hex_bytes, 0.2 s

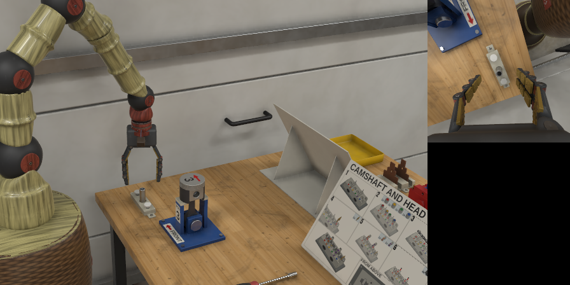R -209 986 1753, -1 100 -1, -99 -1 -12, 88. Base. Camera 1092, 1 44 90, 100 -2 0

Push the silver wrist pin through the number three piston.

80180781F8078037EC54D800800800
